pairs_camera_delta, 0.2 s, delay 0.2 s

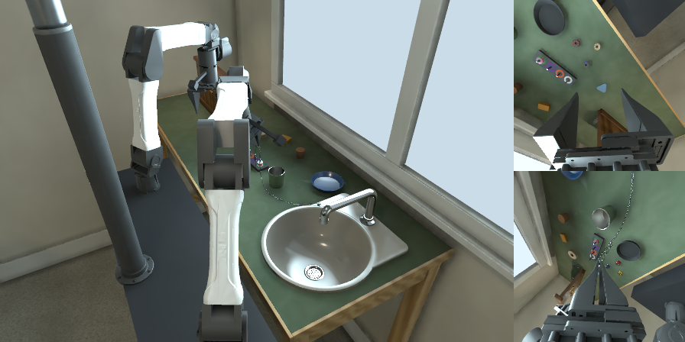R 0 -77 1035, 10 35 93, -66 73 -20, 3. L -164 -201 1198, 1 81 58, -99 -9 15, 75. Camera 1538, -2 -81 -59

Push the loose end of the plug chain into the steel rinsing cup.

R: position x=+58 y=+2 z=+6 rotation rx=+2.5 ry=+2.4 rz=-2.4 grip=-2 | L: position x=+0 y=+0 z=+0
